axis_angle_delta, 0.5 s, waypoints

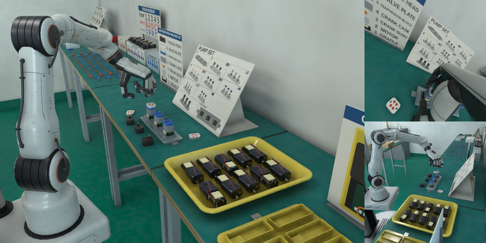R 568 276 92, 0 -1 -100, 87 -49 1, 22, tips 24 36 154, 24 97 156, 9 62 105, -14 57 94, -30 55 85. Base. Camera -145 -846 585, 59 69 -42, 76 -65 -2

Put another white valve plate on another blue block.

position: -1.7 6.4 -4.6; rotation: -0.01 0.05 -1.00 14.1; gripper: 2.2; thumb: 0.0 0.0 0.0; middle: 0.0 0.0 -0.1; ring: 0.0 0.0 0.0; little: 0.1 0.0 0.0
base: 0.0 0.0 0.0
